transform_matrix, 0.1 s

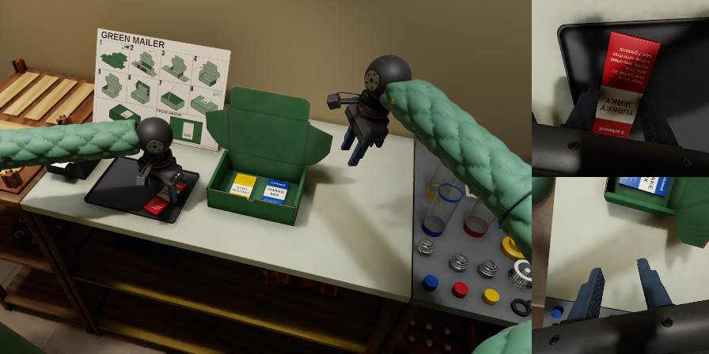R 812 -234 242, -1 18 -98, 87 48 8, 40. L 732 216 21, 0 0 -100, 24 97 0, 45. Base. Camera 44 -240 896, 68 18 -71, 29 -96 4
right matrix: -0.491 0.871 -0.010 0.812 0.857 0.485 0.175 -0.234 0.157 0.077 -0.985 0.242; gripper: 0.040
left matrix: -0.971 0.238 0.001 0.732 0.238 0.971 -0.004 0.216 -0.002 -0.003 -1.000 0.021; gripper: 0.045
base: 0.000 0.000 0.000

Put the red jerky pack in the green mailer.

right matrix: -0.491 0.871 -0.010 0.812 0.857 0.485 0.176 -0.234 0.158 0.078 -0.984 0.242
left matrix: -0.974 0.225 0.001 0.733 0.225 0.974 -0.004 0.216 -0.002 -0.004 -1.000 0.052; gripper: 0.043
